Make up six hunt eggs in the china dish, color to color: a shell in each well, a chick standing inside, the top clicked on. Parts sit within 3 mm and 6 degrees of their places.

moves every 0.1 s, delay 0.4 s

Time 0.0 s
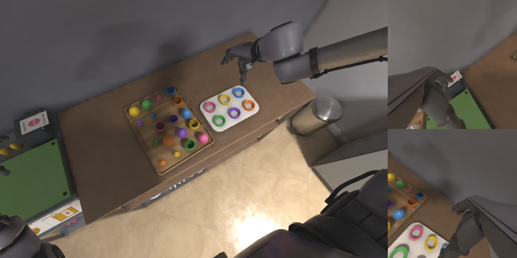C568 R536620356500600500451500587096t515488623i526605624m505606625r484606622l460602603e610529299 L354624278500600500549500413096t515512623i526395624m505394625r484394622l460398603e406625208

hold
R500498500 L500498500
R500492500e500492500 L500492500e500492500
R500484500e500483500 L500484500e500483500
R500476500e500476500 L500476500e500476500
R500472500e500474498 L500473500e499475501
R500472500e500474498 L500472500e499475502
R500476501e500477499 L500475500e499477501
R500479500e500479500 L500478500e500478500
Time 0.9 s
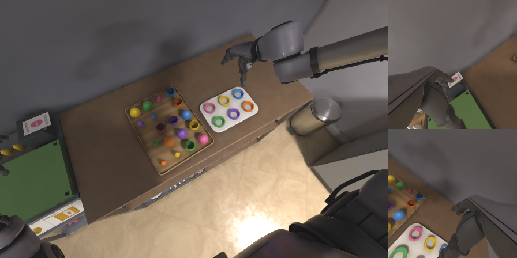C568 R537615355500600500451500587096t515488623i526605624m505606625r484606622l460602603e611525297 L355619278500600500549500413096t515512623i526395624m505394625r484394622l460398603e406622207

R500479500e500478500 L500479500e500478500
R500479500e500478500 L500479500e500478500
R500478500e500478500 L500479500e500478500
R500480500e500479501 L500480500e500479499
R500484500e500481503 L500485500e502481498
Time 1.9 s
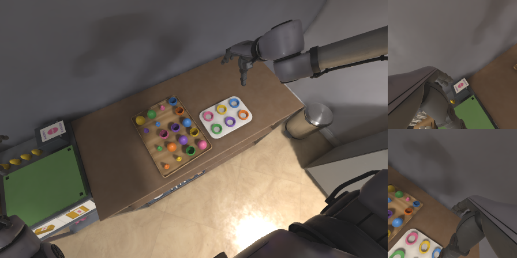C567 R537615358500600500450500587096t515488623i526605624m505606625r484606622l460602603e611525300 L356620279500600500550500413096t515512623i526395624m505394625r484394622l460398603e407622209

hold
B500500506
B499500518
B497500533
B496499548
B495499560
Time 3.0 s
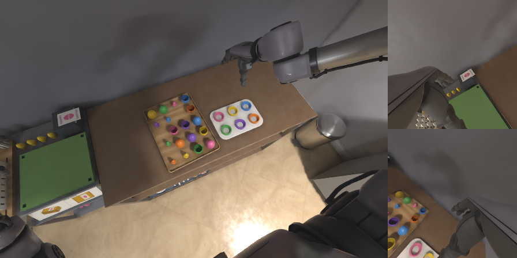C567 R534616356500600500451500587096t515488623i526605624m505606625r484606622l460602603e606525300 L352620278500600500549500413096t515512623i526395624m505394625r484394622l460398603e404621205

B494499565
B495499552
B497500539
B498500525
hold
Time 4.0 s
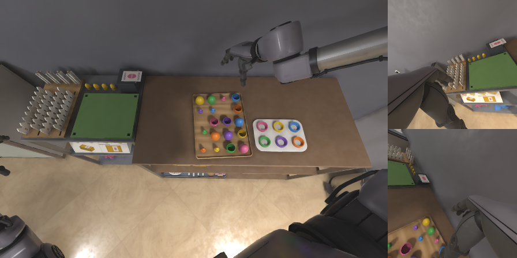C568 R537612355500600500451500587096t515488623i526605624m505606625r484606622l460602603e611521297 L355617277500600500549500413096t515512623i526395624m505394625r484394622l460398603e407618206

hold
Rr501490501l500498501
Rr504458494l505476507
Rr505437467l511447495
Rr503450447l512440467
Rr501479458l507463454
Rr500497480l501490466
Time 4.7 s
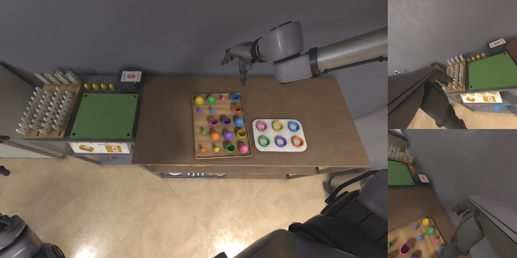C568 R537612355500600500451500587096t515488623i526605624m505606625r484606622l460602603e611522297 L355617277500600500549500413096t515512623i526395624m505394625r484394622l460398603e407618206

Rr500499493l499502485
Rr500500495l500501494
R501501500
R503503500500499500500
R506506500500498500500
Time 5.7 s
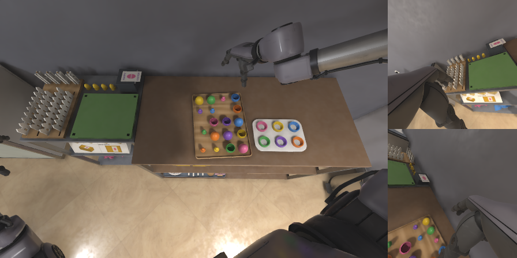C568 R538613355500600500450500586096t515488623i526605624m505606625r489540566l473538560e613524297 L355617277500600500549500413096t515512623i526395624m505394625r484394622l460398603e407618206

R525535493500493500500
R525539490500492500500
R524543487500492499500
R522544484500492499500
R521546481500492500500
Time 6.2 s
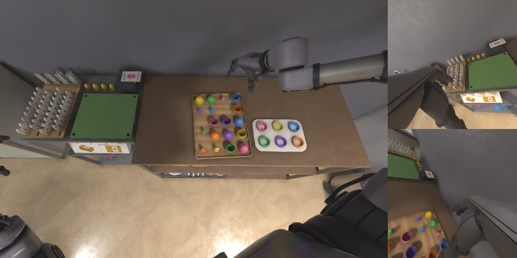C568 R547623355501600499443501582096t515488623i526605624m505606625r489540566l473537560e625540295 L355617277500600500549500413096t515512623i526395624m505394625r484394622l460398603e407618206

R518546478500491500500e513557468
R514546475500491500500e508552467
R511542475500492500500
R508539474500493500500
R505535475500494500500
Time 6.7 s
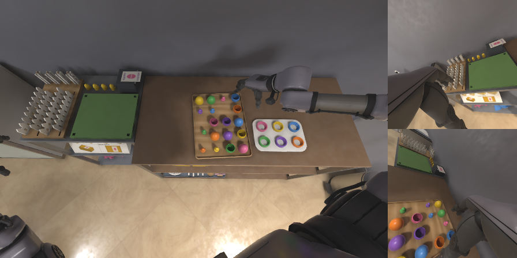C568 R560647347501600499431501572096t515488623i526605624m505606625r489540566l473537560e637570283 L355617277500600500549500413096t515512623i526395624m505394625r484394622l460398603e407618206

R502530478500495501500
R500524481500496501500
R500517486500496500500
R500511491
R500505496500499500500
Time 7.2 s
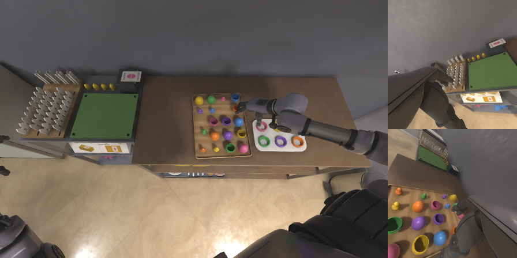C568 R565668335501600500422501562096t515488623i526605624m505606625r489540566l473537560e639593266 L355617277500600500549500413096t515512623i526395624m505394625r484394622l460398603e407618206

hold
hold
hold
R500510500t500503501i500497501m500497500
R500521500t500507501i499493501m500493500
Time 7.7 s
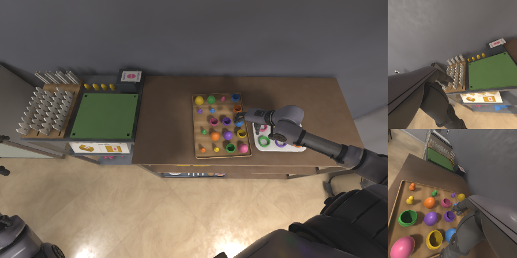C568 R565676328500600500418500558096t515488623i526605624m505606625r489540566l473537560e638603258 L355617277500600500549500413096t515512623i526395624m505394625r484394622l460398603e407618206

R499527499500500501500t500509501i499491501m500490500
R500525499t500510500i499490500m500489500
R500516500t500510500i499491500m500489500
Rt500511500i499490500m500489500
Rt500506500i500496500m500495500
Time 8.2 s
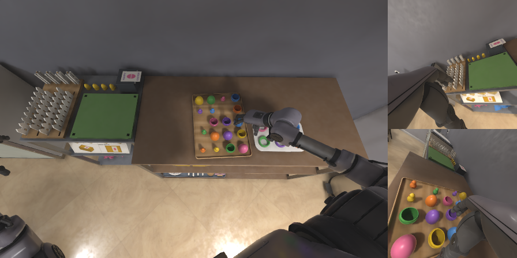C568 R565682328500600500418500558093t515493624i525600626m505601625r489540566l473537560e635609254 L355617277500600500549500413096t515512623i526395624m505394625r484394622l460398603e407618206

Rt500505500i500497500m500495500
Ri500501500m500499500
Rt500507500i500498500m500497500r500500498l500500498
R500501500t500501500m500499500r500500499l500500499
R500506500t500502500i500499500m500498500
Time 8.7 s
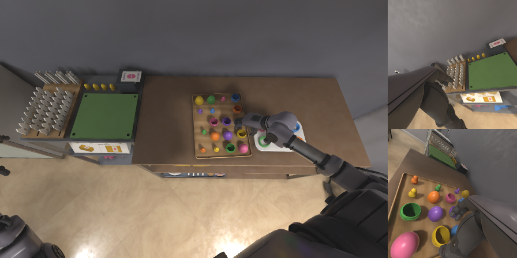C568 R565687328500600500418500558065t515507624i524587626m505587625r489540566l473537560e630617250 L355617277500600500549500413096t515512623i526395624m505394625r484394622l460398603e407618206

R500513500t500498500i500498500m500500499r500500501l500500501
R500520500m500501500
R501525500m500501500
R500521500
R500515499t500502500m500498500
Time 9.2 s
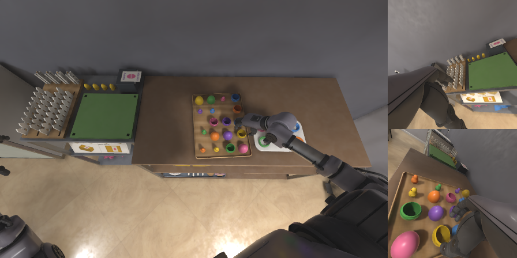C568 R565689328500600500418500558059t515511624i524585626m505584625r489540565l473537559e629618250 L355617277500600500549500413096t515512623i526395624m505394625r484394622l460398603e407618206

R500509500501500499500t500505500i500496500m500495500
Rt500509500i499492500m500492500
R500501500t500511500i499490500m500490500
Rt500511500i499489500m500489500
Rt500499500i500499500m500499500
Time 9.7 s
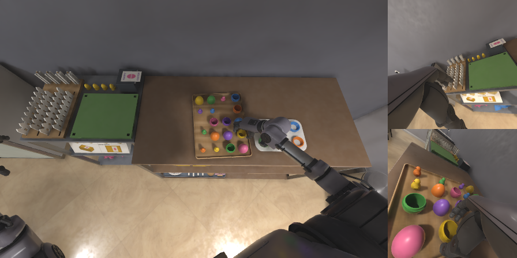C568 R565699328499600500418500558058t515511624i524584626m505584625r489540566l473538560e622626246 L355617277500600500549500413096t515512623i526395624m505394625r484394622l460398603e407618206

Rt500504499i500498499m500499499r500500499l500500499
R501499500t501509499i500497499m500498499r500500497l500500498
R500492500t501512498i500495499m500496499l500500497
R501481501m500495499r500500497
R507468502500497500500t501512498i499493499m500493498r500500497l500500498
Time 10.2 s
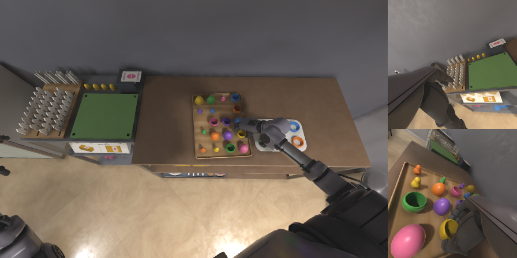C568 R565699328500600501418500558044t515516625i523575626m505576626r489540566l473538560e621627246 L355617277500600500549500413096t515512623i526395624m505394625r484394622l460398603e407618206

R516461504500494500500l500500498
R530470506499489500500r500500497l500500498
R542485508499485500500m500494499l500500498
R548495510499484500500r500501497l500501498
R547498511500485500500
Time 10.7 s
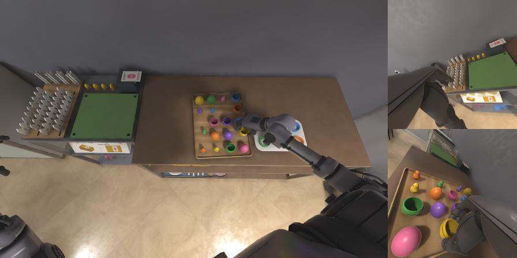C568 R567690328500600501417500556042t515519624i523575625m505576625r489540561l473538556e627620249 L355617277500600500549500413096t515512623i526395624m505394625r484394622l460398603e407618206

R545499512500488500500
R547500511500491501500r500501498l500501498
R551499511499494501500
R554498512
R550499511500498500500
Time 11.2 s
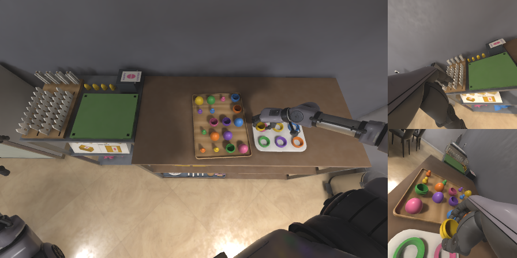C568 R588684333501600501406500533041t515519624i523574625m505575625r488541558l473538553e641584271 L355617277500600500549500413096t515512623i526395624m505394625r484394622l460398603e407618206

R540500508
R526501505
R512501502
hold
R500500500
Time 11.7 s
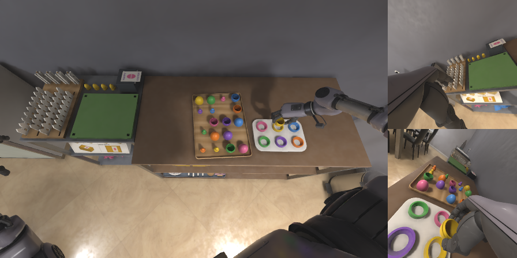C568 R614683339500600501403499526041t515519624i523574625m505575625r488542556l472539551e639582275 L355617277500600500549500413096t515512623i526395624m505394625r484394622l460398603e407618206

hold
hold
R500508499
R500517499
R500525499
R501528500
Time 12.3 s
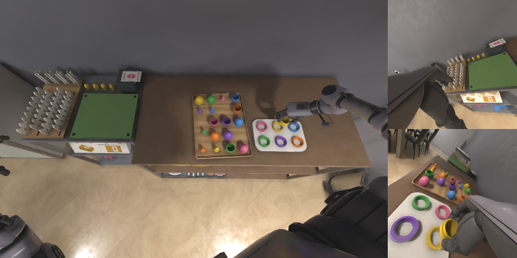C568 R619684340500600501403500526041t515519624i523574625m505575625r488542556l472539551e639584274 L355617277500600500549500413096t515512623i526395624m505394625r484394622l460398603e407618206

R501524500
R500518499t500509499i500495499m500495499r500501500l500501500
R500508500t500503500i500498500m500498500
R500504500t500499500i500501500m500501500r500499500l500499500
Rr500499500l500499500
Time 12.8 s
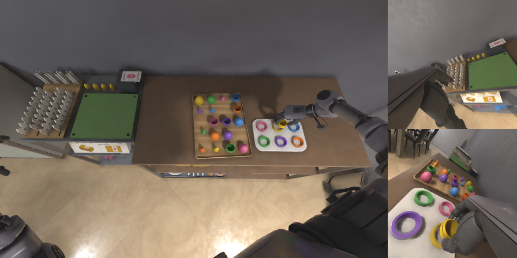C568 R619692340500600501403500526041t515519624i523574625m505575625r488542556l472539551e635597271 L355617277500600500549500413096t515512623i526395624m505394625r484394622l460398603e407618206

Ri500501500m500501500
R500500500499500500500t500499500i500501500m500501500
Rt500497500i500503500m500503500
R500500500t500493500i501507500m500507500r500499503l500499502
Ri501507500r500499505l500499505
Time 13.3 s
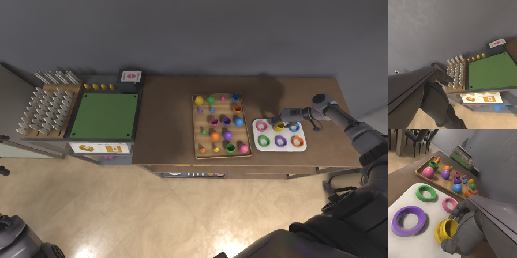C568 R619697340500600501403500526045t515517624i523576626m505576625r488542556l473539551e632603271 L355617277500600500549500413096t515512623i526395624m505394625r484394622l460398603e407618206

Rr500499505
Rr500499506l500499505
R500493500r500500505
R500483500r500500504l500500503
R491476506
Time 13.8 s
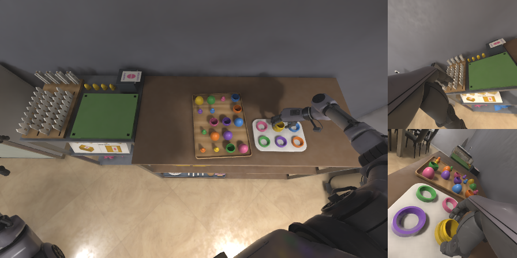C568 R619697339500600500403500526057t515511624i524582626m505583625r488541559l473538554e632604271 L355617277500600500549500413096t515512623i526395624m505394625r484394622l460398603e407618206

R475476513500499500500
R459483519
R451491523500498500500
R449498525500498500500
R447500526501497500500
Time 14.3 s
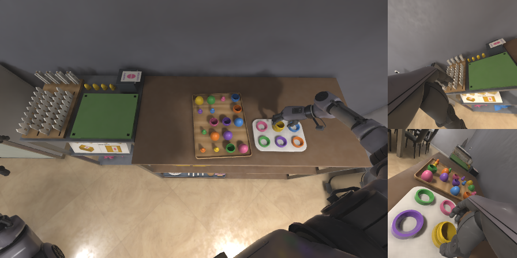C568 R618692340500600500403500526060t515509624i524584626m505584625r489540566l473538559e635597271 L355617277500600500549500413096t515512623i526395624m505394625r484394622l460398603e407618206

R449500526
R449500525500498500500
R449500525500498500500
R449500525500497500500
R456500522
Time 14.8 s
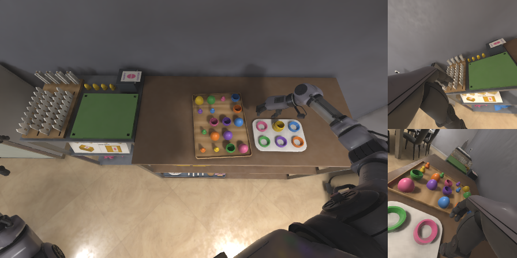C568 R594687351500600500403500523060t515509624i524584626m505584625r489540566l473538560e626609275 L355617277500600500549500413096t515512623i526395624m505394625r484394622l460398603e407618206

R465500517
R479500510501499500500
hold
R499500501
hold
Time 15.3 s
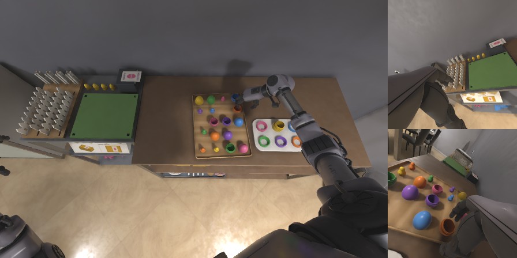C568 R569687364500600500402500519060t515509624i524584626m505584625r489540566l473538560e602624284 L355617277500600500549500413096t515512623i526395624m505394625r484394622l460398603e407618206

hold
R500504500
R500511500
R500518499
R500524499
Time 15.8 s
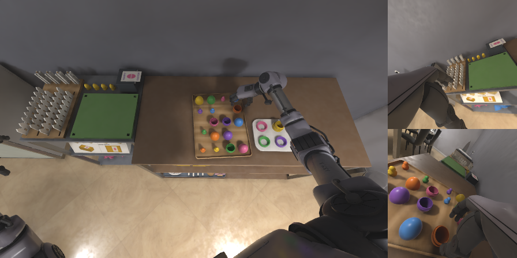C568 R563687366500600500402500518060t515509624i524584626m505584625r489540566l473538560e596625286 L355617277500600500549500413096t515512623i526395624m505394625r484394622l460398603e407618206

R500523499
R499518500
R500511501t500504500i500496500m500496500
R500506500t500507500i499493500m500493500
R501502500t500510500i499490500m500490500
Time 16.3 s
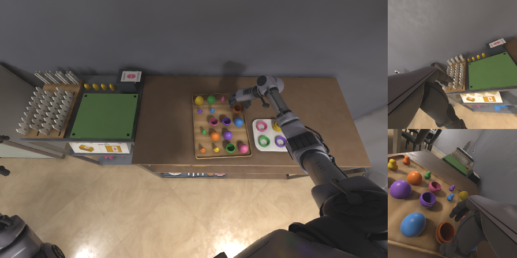C568 R563694366500600500402500518060t515509624i524584626m505584625r489540566l473538560e593626287 L355617277500600500549500413096t515512623i526395624m505394625r484394622l460398603e407618206

Rt500511500i499490500m500489500
Rt500511500i499494500m500493500
R500500500t500502499i500499499m500499499
Rt501506498i500498499m500498498r500500498l500500498
R500494500t501511498i500495499m500495498r500500497
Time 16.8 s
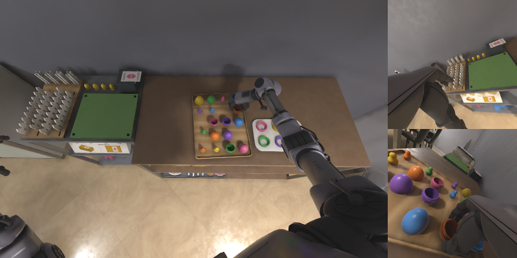C568 R563699366500600500402500518047t515516624i523577626m505577625r489540566l473538560e590626288 L355617277500600500549500413096t515512623i526395624m505394625r484394622l460398603e407618206

R500485500l500500497
R505472498499499500500t501512498i500494499m500493498r500500497
R511462493499498500500i500493499r500500497l500500498
R524465485500495500500m500493499l500500498
R537480475500492500500t500511499m500494499r500500497l500500498
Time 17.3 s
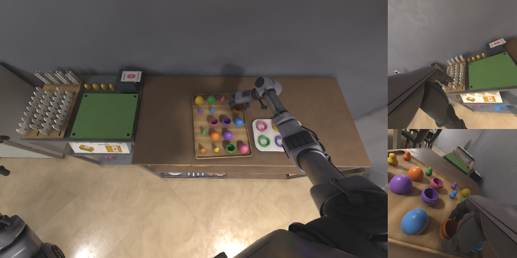C568 R563698366500600501402500518042t515517624i523574625m505575625r489540564l473538558e590626288 L355617277500600500549500413096t515512623i526395624m505394625r484394622l460398603e407618206

R545494470499491500500
R548499469499491501500r500501497l500501498
R549500469500491501500
R550500468500491500500
R549500469499491500500t501512498i500495499r500501499l500501498
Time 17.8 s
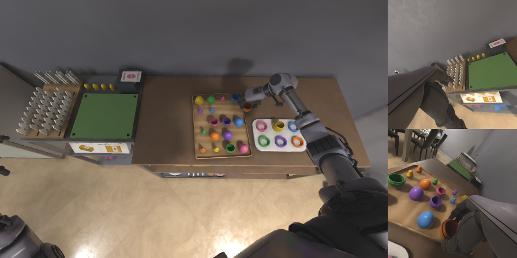C568 R572684361501600500401500511042t515518624i523574625m505574625r489540560l473538555e607621282 L355617277500600500549500413096t515512623i526395624m505394625r484394622l460398603e407618206

R548500470499491500500
R549500469499490500500
R549500469500490500500
R547500469500491500500
R548500468499491500500
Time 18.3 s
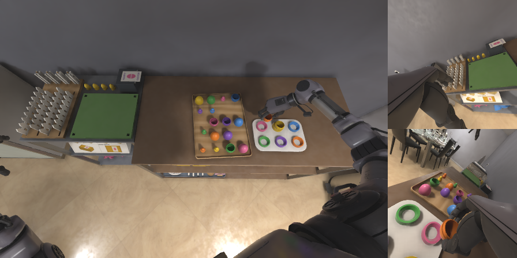C568 R597684345500600500400500495042t515517624i523573625m505574625r488541557l473539552e629605275 L355617277500600500549500413096t515512623i526395624m505394625r484394622l460398603e407618206

R548499469499491500500
R547499470499491500500
R541500474500492500500
R531500479500493500500
R519500487
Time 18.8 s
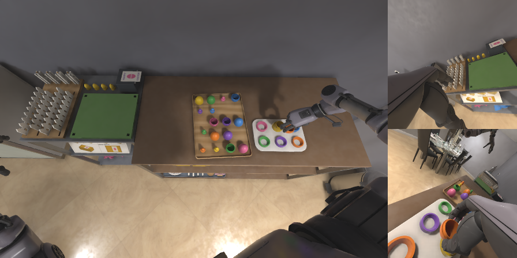C568 R622684329500600500402500479041t515518624i523574625m505574625r488542556l472539551e638587274 L355617277500600500549500413096t515512623i526395624m505394625r484394622l460398603e407618206

R509500494499498500500
hold
hold
R500501500
R500508500
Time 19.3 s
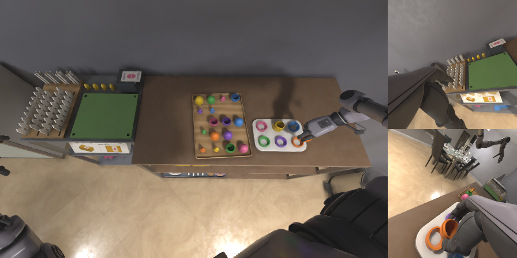C568 R641684317500600501406500467041t515518624i523574625m505574625r488542556l472539551e640582274 L355617277500600500549500413096t515512623i526395624m505394625r484394622l460398603e407618206

R500516500
R499525499
R500528500500500499500
R500525500
R500518500t501509499i500496500m500496499r500501499l500501500
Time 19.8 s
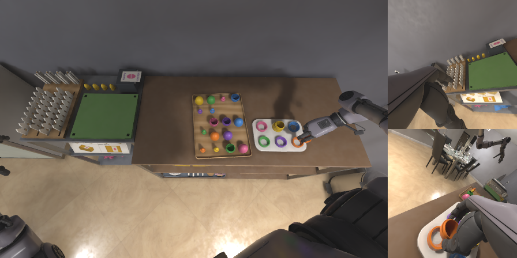C568 R641686317500600500406500466041t515518624i523574625m505574625r488542556l472539551e639585273 L355617277500600500549500413096t515512623i526395624m505394625r484394622l460398603e407618206

R500509500t500503500i500499500m500498500r500501500
R500504500t500499500i500501500m500501500r500499500l500499500
Rr500499501l500499500
Ri500501500m500501500
Rt500499500i500501500m500501500
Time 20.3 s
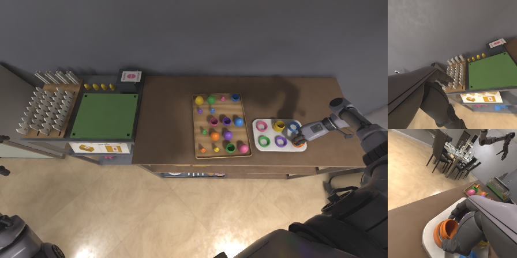C568 R641696317500600500406500466042t515518624i523574625m505575625r488542556l472540551e633601271 L355617277500600500549500413096t515512623i526395624m505394625r484394622l460398603e407618206

Rt500497500i500503500m500503500
Rt500493500i501507500m500507500r500499502l500499502
Ri501507500m500507500r500499505l500499504
Rt500496500r500499505l500499505
Rt500499500r500499506l500499505
R500495500i500501500l500499504
R500486500r500500503l500500503
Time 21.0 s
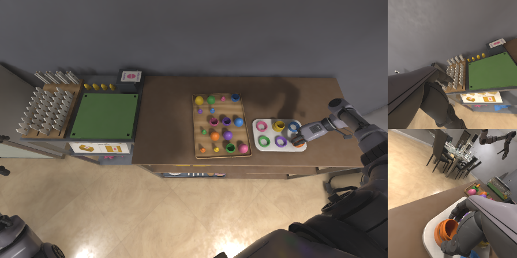C568 R641697317500600500406500466052t515513625i523579625m505580626r488541557l473539552e632602271 L355617277500600500549500413096t515512623i526395624m505394625r484394622l460398603e407618206

R494477500
R479475499r500500501
R461479496500499501500
R449490494500498501500
R445498493
